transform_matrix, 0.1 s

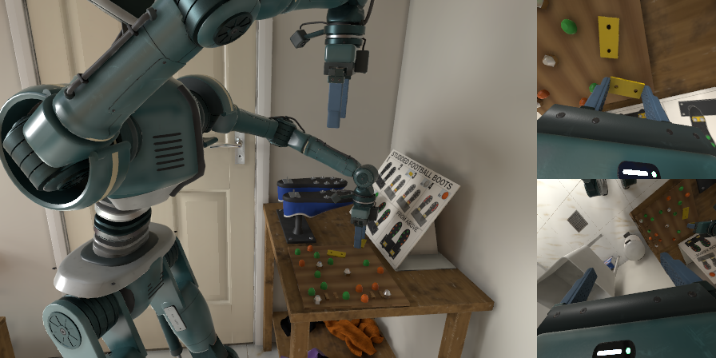R 413 53 487, 0 0 -100, 0 100 0, 110. L 478 427 53, 2 -2 -100, 15 99 -2, 55. Base. Camera 475 -613 583, -26 91 -32, 96 28 2
right matrix: -1.000 0.000 -0.001 0.413 0.000 1.000 0.000 0.053 0.001 0.000 -1.000 0.487; gripper: 0.110
left matrix: -0.989 0.146 0.015 0.478 0.146 0.989 -0.021 0.427 -0.018 -0.018 -1.000 0.053; gripper: 0.055
base: 0.000 0.000 0.000

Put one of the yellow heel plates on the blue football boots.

right matrix: -1.000 0.000 0.000 0.413 0.000 1.000 0.000 0.052 0.000 0.000 -1.000 0.487
left matrix: -0.994 0.111 0.009 0.472 0.111 0.994 -0.025 0.432 -0.011 -0.024 -1.000 0.101; gripper: 0.045
